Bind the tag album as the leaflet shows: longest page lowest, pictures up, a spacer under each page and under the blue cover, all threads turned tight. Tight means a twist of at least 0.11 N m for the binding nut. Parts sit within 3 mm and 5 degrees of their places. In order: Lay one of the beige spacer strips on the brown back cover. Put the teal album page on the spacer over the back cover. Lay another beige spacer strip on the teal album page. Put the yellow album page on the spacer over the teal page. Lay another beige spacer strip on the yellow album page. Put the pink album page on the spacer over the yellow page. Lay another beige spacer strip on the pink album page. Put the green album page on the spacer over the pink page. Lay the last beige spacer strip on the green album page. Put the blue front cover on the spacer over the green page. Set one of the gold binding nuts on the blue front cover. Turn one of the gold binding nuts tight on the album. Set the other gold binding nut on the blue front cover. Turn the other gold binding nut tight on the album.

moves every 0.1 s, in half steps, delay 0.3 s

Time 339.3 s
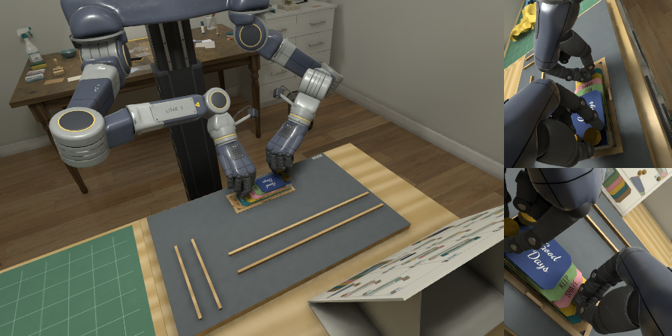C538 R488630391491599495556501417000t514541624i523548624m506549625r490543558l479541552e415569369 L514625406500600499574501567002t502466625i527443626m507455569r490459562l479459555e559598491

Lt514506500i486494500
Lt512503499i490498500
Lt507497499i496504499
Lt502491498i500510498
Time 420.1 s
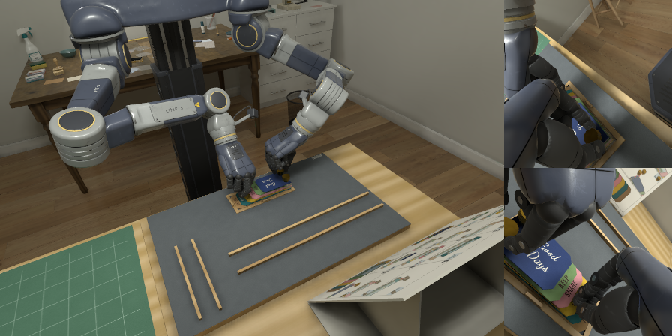C538 R488630391491599495556501417000t514541624i523548625m506549625r490543558l479541552e415569369 L514625407500600500599500515006t517469624i516440626m507455563r490457556l478458551e563590477

L500496496499518498500
Lt492469486i506534482e504488484
L500498496498504501500
L500496496498502501500
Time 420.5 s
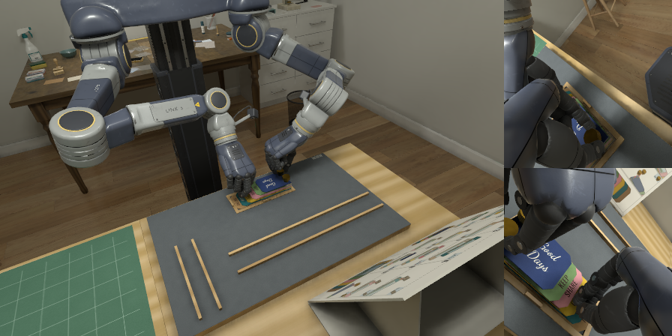C538 R488630391491599495556501417000t514541624i523548625m506549625r490543558l479541552e415569369 L514625407500600500600500510006t517469624i516440626m507455563r490457556l478458551e563590476

hold
L499500498500500500500t495469486i504531483
hold
Lt499469486i503527486
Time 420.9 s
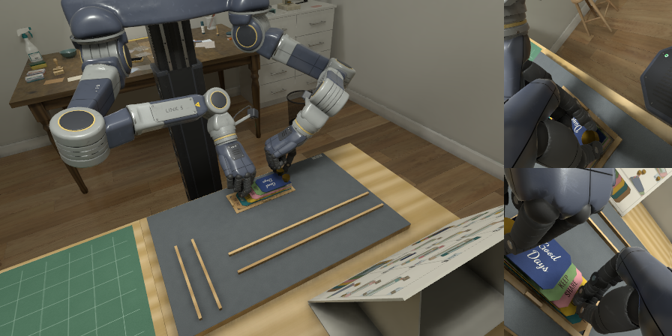C538 R488630391491599494556501417000t514541624i523548625m506549625r490543558l479541552e415570369 L514625407500600501600500506005t514468624i517442626m507455563r490457556l478458551e564589475

Lt509472488i502510495
Li501503499
Lt509474489i501503499
Lt509473488i501504498
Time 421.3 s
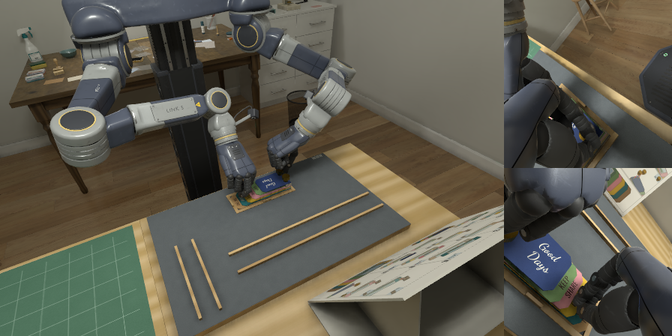C538 R488630391491599495556501417000t514541624i523547625m506549625r490543558l479541552e415570369 L515626408500600501600500507000t508461621i520467614m507455563r490457556l478458551e564589476

hold
R491506501t502505498i500501500m500499499 Lt508475490i502502499
R485486497t501492501i503515503m500512502r500500502l500499501 Lt506492498i499485507m500501503r500502502l501501502
R469464490502494499500t500472502i503531503m501526502r500498506l500499503 Lt504521504i497464511m499500506r500501503l501503504
R441448478503484494500t500463501i500537501m501534501r500499504l501498507 Lt502536502i495444509m499502508r500501506l501502507
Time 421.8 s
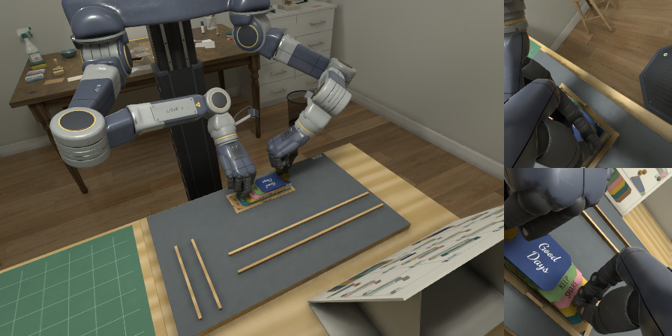C538 R488630391491599495556501417000t514541624i523547625m506549625r490543558l479541552e414569369 L515625408500600501600500506000t509462622i520467615m507455563r490457556l478458551e564589476

R418444466504474491500t500471499i499523498m500524499l500499506e352458500 L487498498t503536502i497443508m500501508r500501505
R406448462507468492500i498515497m499517498r500500502l500499504e323450521 L482496492498502501500t502520499i496437506l500500504
R406456462508468491500e324456548 L477494488t503506499i496432502r500500502
R421464467508478493500r500500502 Li495425499r500500502
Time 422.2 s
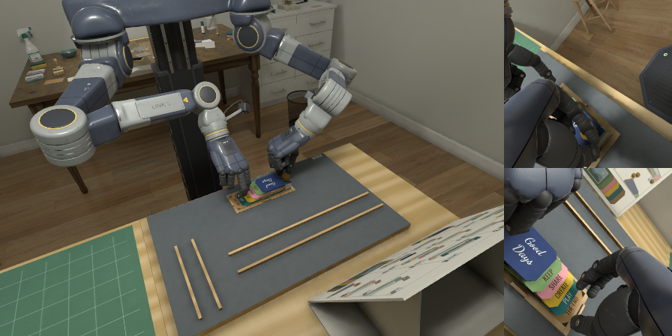C538 R482623388492600496561501421042t515518626i526576628m507574627r490541562l479540556e403566368 L516625407500600501600500506006t511479626i519459616m506456569r490458560l479460555e564588476

R441474474504488495500m500501500r500500502 L479494491498500501500i494423498r500500502
R469488483 L479484491i494423496r500500502
R489498493r500499501 L483476494498494504500t501499500i494429495r500501501
Rr500499501 L496478500497470502500i494431492r500501501
